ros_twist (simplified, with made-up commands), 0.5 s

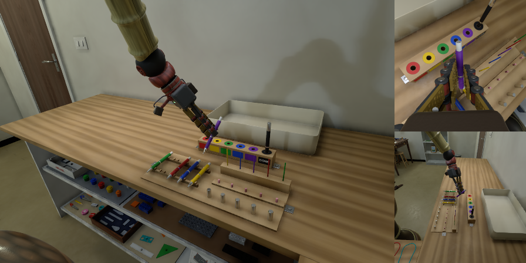R 707 -27 125, 25 -52 -82, -72 -67 21, 11. Base. Camera 100 -235 436, 83 35 -44, 36 -93 -7

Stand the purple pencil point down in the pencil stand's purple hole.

twist: {linear: {x: 0.062, y: -0.139, z: 0.042}, angular: {x: -0.59, y: -0.67, z: -0.45}}
gripper: {position: 0.000}
cmd_vel: {linear: {x: 0.000, y: 0.000}, angular: {z: 0.000}}
